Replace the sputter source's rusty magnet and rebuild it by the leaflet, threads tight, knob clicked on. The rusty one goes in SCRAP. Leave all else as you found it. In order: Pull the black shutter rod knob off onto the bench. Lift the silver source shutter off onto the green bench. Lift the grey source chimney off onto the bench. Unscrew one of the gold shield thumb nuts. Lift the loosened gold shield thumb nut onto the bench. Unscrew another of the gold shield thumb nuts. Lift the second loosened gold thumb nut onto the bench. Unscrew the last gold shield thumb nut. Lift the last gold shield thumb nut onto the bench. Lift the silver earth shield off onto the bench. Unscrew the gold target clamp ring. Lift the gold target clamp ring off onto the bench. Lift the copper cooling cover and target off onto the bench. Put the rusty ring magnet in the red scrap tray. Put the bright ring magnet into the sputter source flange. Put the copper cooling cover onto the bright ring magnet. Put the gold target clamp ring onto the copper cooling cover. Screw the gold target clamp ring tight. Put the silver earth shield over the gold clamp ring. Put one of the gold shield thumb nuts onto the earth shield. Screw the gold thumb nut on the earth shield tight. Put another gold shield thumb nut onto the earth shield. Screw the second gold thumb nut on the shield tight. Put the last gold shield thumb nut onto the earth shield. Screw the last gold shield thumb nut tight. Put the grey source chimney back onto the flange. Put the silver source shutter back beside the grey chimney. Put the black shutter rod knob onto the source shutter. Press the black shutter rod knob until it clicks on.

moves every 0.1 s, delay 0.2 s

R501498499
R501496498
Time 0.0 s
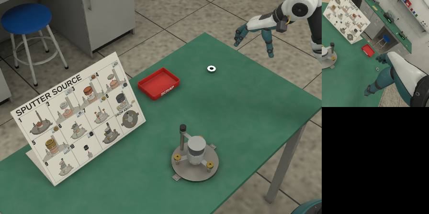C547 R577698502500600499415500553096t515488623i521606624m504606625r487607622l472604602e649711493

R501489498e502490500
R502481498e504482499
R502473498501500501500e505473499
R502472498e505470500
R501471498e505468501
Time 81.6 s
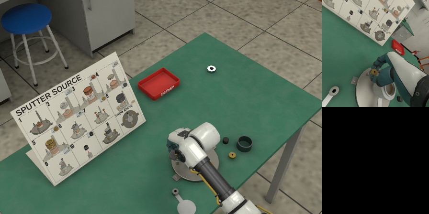C547 R515771449500600500442500582016t515532624i523562625m506564625r490543556l478542551e567740361

R500490498500501500500
R498483498500502500500
R491487496500507500500
R485499494500513500500
R481506494500516500500
R481507495500517500500
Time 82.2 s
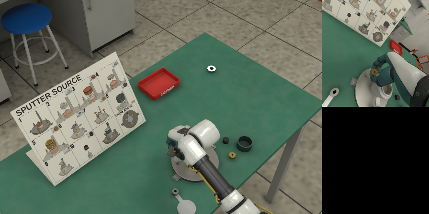C547 R515767449500600500444500583016t515532624i523561625m506564625r490543556l478542551e565740362

R483507499500518500500
R486507504501518500500
R489507509501518499500
R490507513500518499500
R491508515500517500500
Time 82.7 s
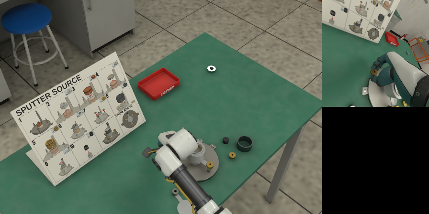C547 R505771448500600500475500597016t515532624i523561625m506564625r490543556l478542551e551740357

R493511515501515500500
R496517509501510500500
R499520504501505500500
R500517500
R500511499
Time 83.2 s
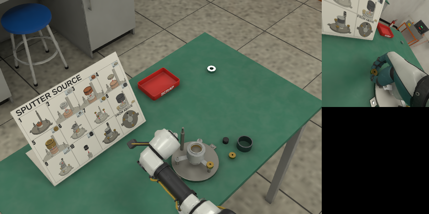C547 R501778456500600500502500600016t515532624i523561625m506564625r490543556l478542551e541732361

R500504498
R500500498
hold
hold
Rt501508498i499496498m500496498
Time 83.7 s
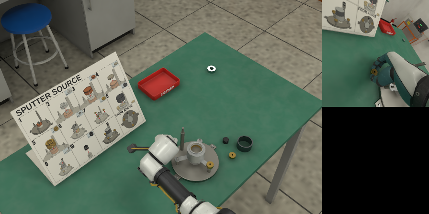C547 R501784456500600500503500600016t515532624i523561625m506564625r490543556l478542551e540732361

R500498499t501500500i500499500m500499500
Rt500498500i500502500m500502500
Rt500496500i500504500m500504500
Rt500493500i500509500m500508500r500499502l500499501
Ri500508500m500506500r500498506l501497503
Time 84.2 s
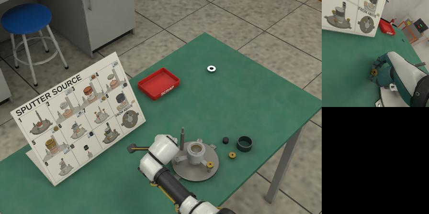C547 R501784456500600500503500600019t515529624i524562625m506564625r490543556l478542551e540732361

Rr500499504l501498505
R500496498t500502500i500499500r500499508l501499507
R500487498t500507500i500496500m500497500r500499505l500500505
R501477497t500502500i500497500r500500504l500500503
R505469493500503500500t500505499r500500501
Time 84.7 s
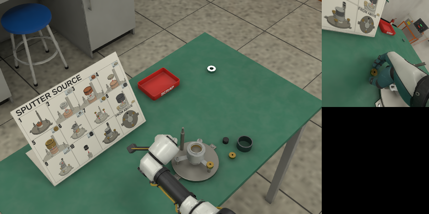C547 R501784456500600500503500600033t515523624i523571625m506572625r490541562l479539556e540732361

R510468485500507500500t500498500
R517474474500513500500
R524483464499517500500
R529488462499519500500
R531489466500519499500
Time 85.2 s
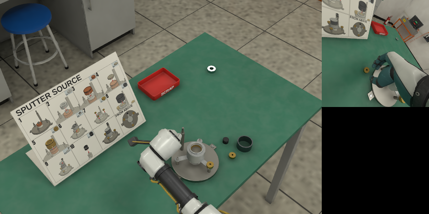C547 R505771450500600501513499599026t515527624i523568625m506569625r490540566l479539559e543736357

R534489474500520499500
R537489483499520499500
R542489493499520500500
R545489500499520500500
R547489504499519499500
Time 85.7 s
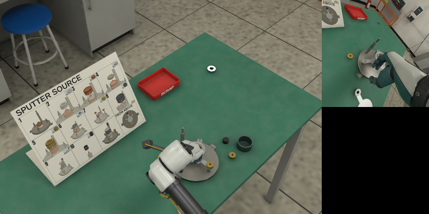C547 R521765436500600501546500589027t515526624i523568625m506568625r490540566l479539559e551744349

R544492506500518499500
R532506504500513499500
R517520502500507500500
R506524500
R501520499
